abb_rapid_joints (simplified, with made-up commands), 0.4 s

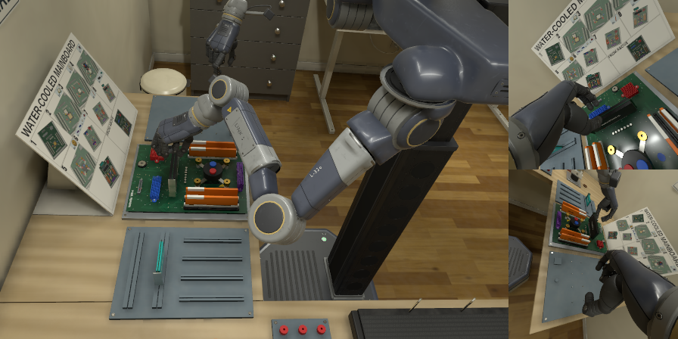R joints 90 90 -101 106 118 -55 -57, 384 -306 162, 0 0 -100, 50 87 0, 32, tips 15 15 109, 16 80 109, 6 44 74, -10 40 66, -21 39 60. L joints 19 50 -76 97 12 -87 63, 512 13 116, 8 0 -100, -100 0 -8, 20, tips 15 -30 124, 23 -66 125, 6 -65 125, -10 -40 66, -21 -39 59. Torso joints 609. Base. Camera 424 746 825, -12 -69 -72, -99 6 10
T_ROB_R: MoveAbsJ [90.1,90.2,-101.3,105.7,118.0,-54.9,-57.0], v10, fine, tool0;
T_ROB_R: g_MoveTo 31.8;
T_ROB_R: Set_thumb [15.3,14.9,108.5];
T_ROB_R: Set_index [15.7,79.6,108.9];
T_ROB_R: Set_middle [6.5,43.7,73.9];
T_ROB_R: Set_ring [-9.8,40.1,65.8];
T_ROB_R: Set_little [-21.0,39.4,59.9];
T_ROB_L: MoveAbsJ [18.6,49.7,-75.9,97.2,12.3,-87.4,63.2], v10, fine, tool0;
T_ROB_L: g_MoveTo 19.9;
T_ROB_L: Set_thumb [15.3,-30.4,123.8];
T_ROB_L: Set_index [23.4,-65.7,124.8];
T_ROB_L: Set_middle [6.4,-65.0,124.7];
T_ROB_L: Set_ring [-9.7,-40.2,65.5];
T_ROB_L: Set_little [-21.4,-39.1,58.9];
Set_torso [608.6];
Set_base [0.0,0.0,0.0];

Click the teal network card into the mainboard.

T_ROB_R: MoveAbsJ [90.1,90.0,-101.5,105.6,117.9,-54.8,-57.1], v10, fine, tool0;
T_ROB_R: g_MoveTo 32.0;
T_ROB_R: Set_thumb [15.3,14.7,108.6];
T_ROB_R: Set_index [15.7,79.8,108.9];
T_ROB_R: Set_middle [6.5,43.7,74.0];
T_ROB_R: Set_ring [-10.0,40.2,65.8];
T_ROB_R: Set_little [-20.7,39.4,60.0];
T_ROB_L: MoveAbsJ [35.8,48.1,-78.2,103.3,17.2,-84.0,52.8], v300, fine, tool0;
T_ROB_L: g_MoveTo 11.6;
T_ROB_L: Set_thumb [15.7,-38.0,122.6];
T_ROB_L: Set_index [23.4,-62.2,124.6];
T_ROB_L: Set_middle [6.4,-61.2,123.7];
T_ROB_L: Set_ring [-10.2,-40.1,64.1];
T_ROB_L: Set_little [-21.2,-39.0,57.6];
Set_torso [609.8];
Set_base [0.1,0.1,0.0];
